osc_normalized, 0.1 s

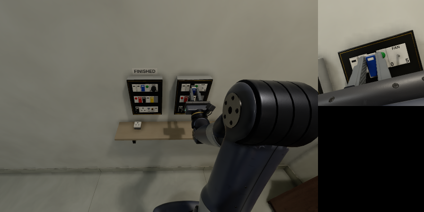R 549 -33 1119, 93 0 36, 0 -100 0, 21. Base. Camera 26 152 1459, 77 -1 -64, -2 -100 0

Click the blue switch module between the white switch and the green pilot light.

[0.018, -0.003, 0.001, 0.000, 0.000, 0.000, 0.77, 0.000, 0.000, 0.000]
